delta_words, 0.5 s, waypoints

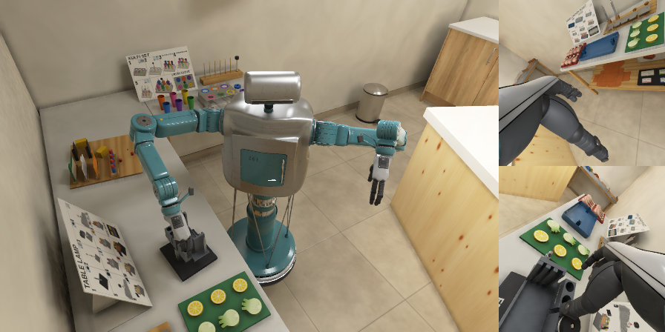R -201 967 676, 0 100 1, 42 0 -91, 51, tips 16 1 124, 15 91 125, 6 44 74. L 467 827 829, 0 100 0, 18 0 98, 96, tips 15 12 123, 21 -106 124, 4 -106 125. Base. Camera 1129, 2 66 75, 100 -3 0

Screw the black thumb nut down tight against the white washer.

R left 46 away 18 tipaway 0 close 2t499503500m500500500 L left 1 B500500500
